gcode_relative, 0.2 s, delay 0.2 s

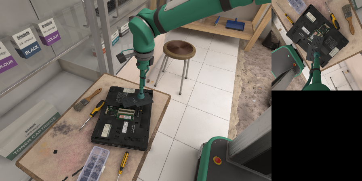R 8 -666 75, 7 2 -100, -34 -94 -4, 0. Camera 401 -500 577, -61 -30 -73, -44 90 0

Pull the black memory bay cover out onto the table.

G91 G1 X-20.0 Y14.3 Z-1.0 A-0.4 B1.3 C7.9 S0.0
